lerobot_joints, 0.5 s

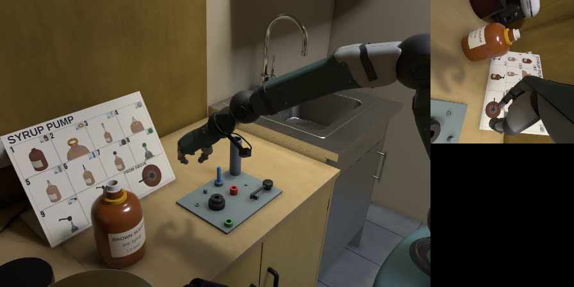R joints -19 18 102 13 -46, 645 184 971, 42 -31 -85, 59 81 0, 13, tips 15 27 124, 16 67 126, 6 44 75. Torso joints 507. Camera -4 781 1500, 61 -64 -48, -72 -69 0
{"j1.pos": -18.8, "j2.pos": 18.0, "j3.pos": 102.0, "j4.pos": 13.0, "j5.pos": -45.8, "grip.pos": 14, "thumb_x.pos": 15.3, "thumb_y.pos": 26.9, "thumb_z.pos": 124.4, "index_x.pos": 15.5, "index_y.pos": 66.6, "index_z.pos": 125.7, "middle_x.pos": 6.3, "middle_y.pos": 43.7, "middle_z.pos": 74.5, "t1.pos": 506.8}

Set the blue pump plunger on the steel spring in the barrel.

{"j1.pos": -8.7, "j2.pos": 20.5, "j3.pos": 108.5, "j4.pos": 2.2, "j5.pos": -49.2, "grip.pos": 13, "thumb_x.pos": 15.3, "thumb_y.pos": 27.0, "thumb_z.pos": 124.4, "index_x.pos": 15.5, "index_y.pos": 66.8, "index_z.pos": 125.6, "middle_x.pos": 6.3, "middle_y.pos": 43.8, "middle_z.pos": 74.7, "t1.pos": 506.8}
